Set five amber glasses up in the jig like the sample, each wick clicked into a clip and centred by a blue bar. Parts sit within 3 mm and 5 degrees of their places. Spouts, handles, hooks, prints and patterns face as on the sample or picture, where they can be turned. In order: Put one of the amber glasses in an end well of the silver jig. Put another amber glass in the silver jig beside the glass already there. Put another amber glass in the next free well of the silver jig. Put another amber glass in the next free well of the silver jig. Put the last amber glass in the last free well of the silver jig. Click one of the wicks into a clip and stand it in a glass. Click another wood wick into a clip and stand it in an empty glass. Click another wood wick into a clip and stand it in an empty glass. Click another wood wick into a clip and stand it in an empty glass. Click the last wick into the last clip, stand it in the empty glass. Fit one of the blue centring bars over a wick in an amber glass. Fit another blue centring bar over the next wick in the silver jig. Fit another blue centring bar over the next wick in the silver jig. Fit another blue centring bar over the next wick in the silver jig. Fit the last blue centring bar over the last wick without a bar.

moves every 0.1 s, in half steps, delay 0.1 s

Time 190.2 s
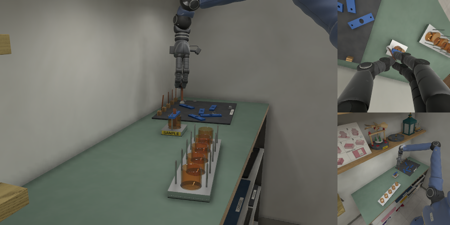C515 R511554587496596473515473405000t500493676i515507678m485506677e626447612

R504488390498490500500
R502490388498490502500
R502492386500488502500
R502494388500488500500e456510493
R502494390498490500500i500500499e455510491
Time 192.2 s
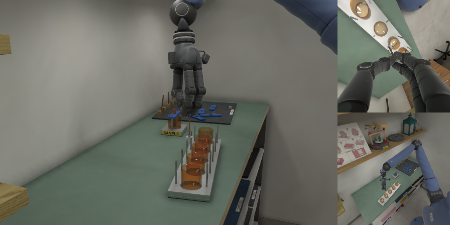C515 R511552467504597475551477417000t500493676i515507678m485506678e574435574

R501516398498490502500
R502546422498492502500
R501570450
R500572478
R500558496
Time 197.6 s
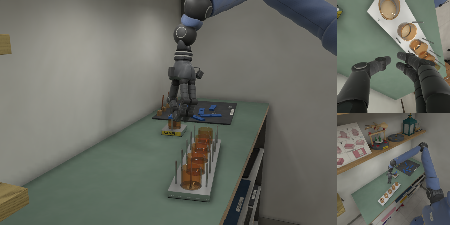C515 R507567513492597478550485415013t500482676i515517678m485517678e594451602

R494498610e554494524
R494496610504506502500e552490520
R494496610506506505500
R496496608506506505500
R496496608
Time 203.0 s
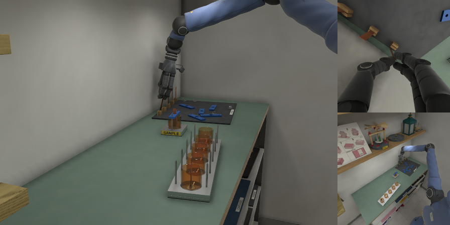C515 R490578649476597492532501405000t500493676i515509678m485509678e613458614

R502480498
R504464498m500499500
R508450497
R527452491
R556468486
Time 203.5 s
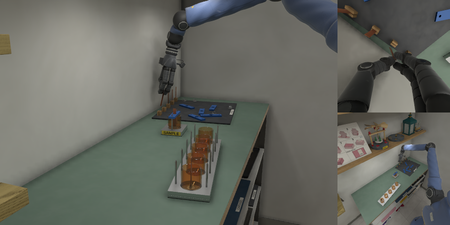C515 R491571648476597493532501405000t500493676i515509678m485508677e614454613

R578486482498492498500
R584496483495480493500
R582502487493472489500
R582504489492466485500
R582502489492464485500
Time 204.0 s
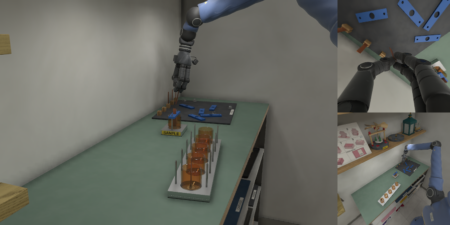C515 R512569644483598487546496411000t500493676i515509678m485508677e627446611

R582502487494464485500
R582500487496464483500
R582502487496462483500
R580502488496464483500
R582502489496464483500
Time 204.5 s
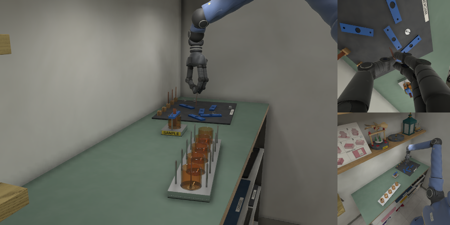C515 R534570641502598480572484432000t500493676i515509678m485508677e625435604

R578502486498466484500
R570500487500470486500
R553500490499478488500
R537498494499484492500
R521500496500490496500
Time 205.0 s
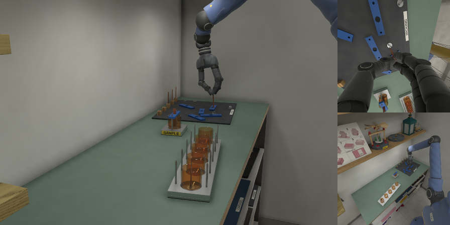C515 R552571638520596481584474453000t500493676i515509678m485508677e618426593

R508498499
hold
hold
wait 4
R502502498t500506497i500494498m500496498
R502506498502500500500t500513494i500489496m500491496
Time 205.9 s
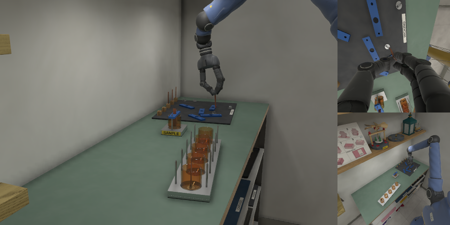C515 R553571638521596482585473456000t500493676i515509678m485508677e617424592

R502508500504500502500t500518490i500485493m500486494
R502508500504500502500t500517491
R502508498504498502500i500486493
R502508498
hold
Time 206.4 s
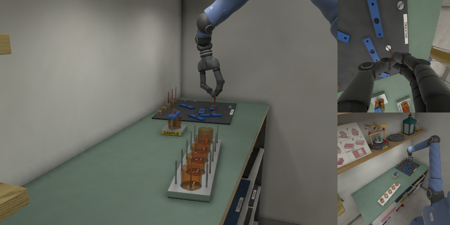C515 R553574638520597484586475455000t500496675i515507677m485505676e617425593

hold
hold
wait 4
R500500500
R500502500
R502506500
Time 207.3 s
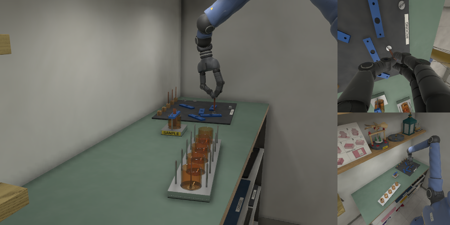C515 R553575638520597485586475455000t500496675i515507677m485505676e617426593

R502508498
R502508498
R502506498
hold
hold
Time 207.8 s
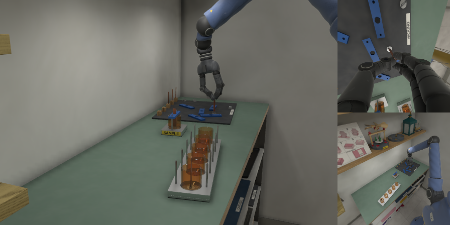C515 R553578639520597485586475455000t500496675i515507677m485505676e617427594

hold
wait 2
R502502498
R502508498
R502512500
R502514500t500515492
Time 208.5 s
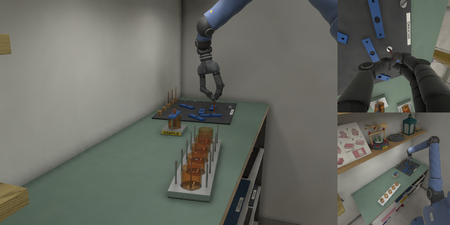C515 R553579638520597485586475455000t500496675i515507677m485505676e616428595

R502518498i500486494
R502520498t500514493
Rt500515492i500487495
hold
R504510498
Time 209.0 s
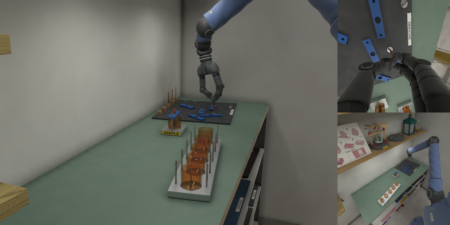C515 R552580639520597485586476455000t500497674i515507676m485506677e615429595

R504502496
R504492496
R502478496
R502466498i500486494
R504460498
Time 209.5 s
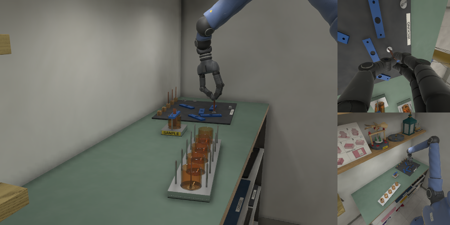C515 R552577639520597485586475455000t500497674i515507677m485505677e616427594

R504470496
R502482498
hold
R502496500
hold
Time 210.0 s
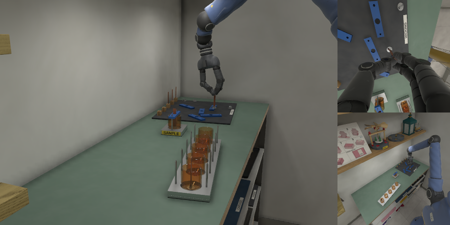C515 R553572639520597485586476455000t500497674i515507677m485505677e618424592

hold
R502496498
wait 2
R502486498t500511495i500490496m500492497
R501474494t500507497i500494498m500495498
R499464476t500505498i500496498m500497499
R493460451500504500500t500503499i500497499m500499500
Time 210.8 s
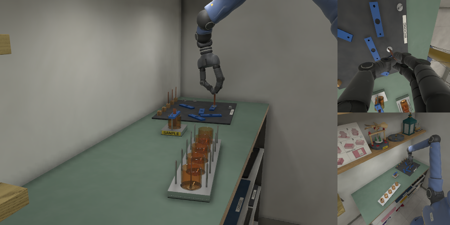C515 R552570638520597485586476455000t500496675i515507677m485506677e618422590

R486466422500506500500t500502499i500498499
R482474402500508500500t500501500m500500499
R482480391500508502500i500499500m500500499
R480480391500510502500t500501500m500501500
R480480391498510500500t500500499i500499500e527520531
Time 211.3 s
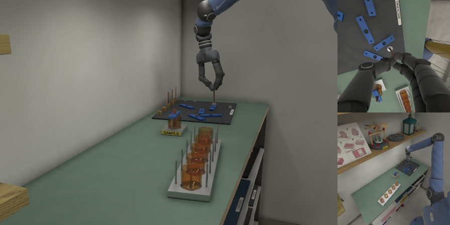C515 R548562617518597485584477451000t500495676i515508678m485507677e625416586

R480480391498508500500e534546558
R480480391498508502500t500499500e523544551
R482480391498508502500i500500499e507532533
R482480389498508500500e498544540
R480480387500510500500e490548541
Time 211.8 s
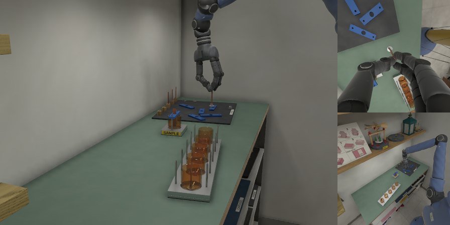C515 R542557588516597483580478444000t500494676i515508678m485508677e633422595

R479482393498510500500
R479484393498508500500
R480488391498508502500
R480488389500508502500
R480488389498508502500
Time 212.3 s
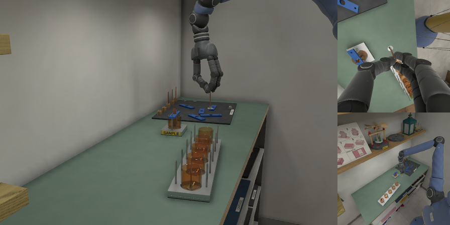C515 R536553558514597482575478437000t500494676i515509678m485508677e628430600

R480490389498510502500
R480492391498510502500
R480494389498508502500e439518491
R480496389498508502500
R480496389498508502500
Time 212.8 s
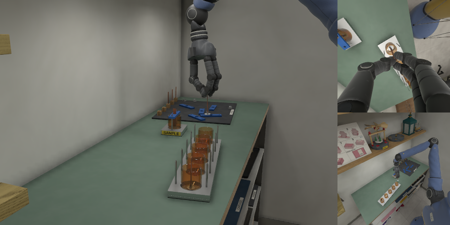C515 R530552529511598482570479432000t500494676i515509678m485508677e614434599

R480496389498510502500
R480498391498510502500
R480498391498508502500
R480498389498508502500e433492449
R480498387498508502500e434486441
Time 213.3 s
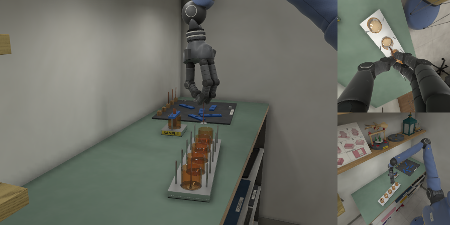C515 R524551499509598481564480426000t500494676i515509678m485508677e595434590

R480498389498510502500e436488437
R479506393498510502500
R479518397498510502500
R484546422
R491570451
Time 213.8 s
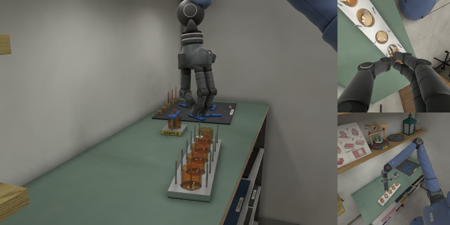C515 R518554470507598481558481421000t500494676i515509678m485508677e577429570

R496572479
R500562496
R504542500
R504524500
hold
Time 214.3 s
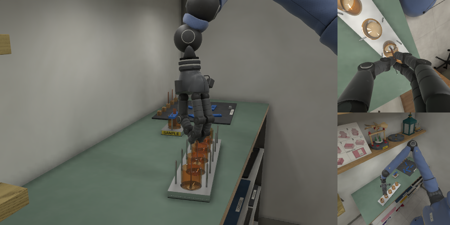C515 R516570463506598480557480420000t500494676i515509678m485508677e566435564

hold
hold
R502498498
hold
hold
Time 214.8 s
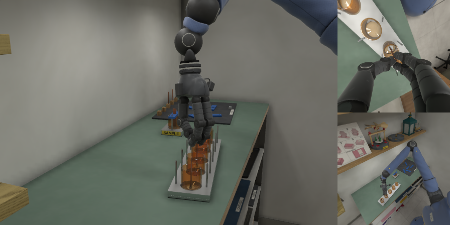C515 R516572463506598480557480420000t500494676i515509678m485508677e566436564

hold
hold
hold
hold
R500506500500502502500
